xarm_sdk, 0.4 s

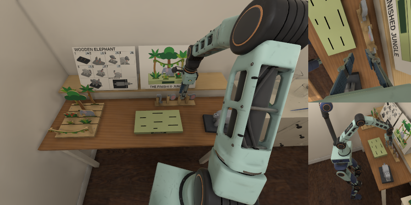R 547 104 184, -1 5 -100, 97 24 1, 40. Base. Camera -7 153 747, 61 15 -78, 24 -97 0
arm.set_servo_cartesian([547.5, 103.9, 184.2, 179.7, -2.7, 103.6])
arm.set_gripper_position(247)
base.move(0.0, 0.0, 0.0)

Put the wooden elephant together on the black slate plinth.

arm.set_servo_cartesian([561.0, 221.4, 170.9, 179.4, -3.4, 105.4])
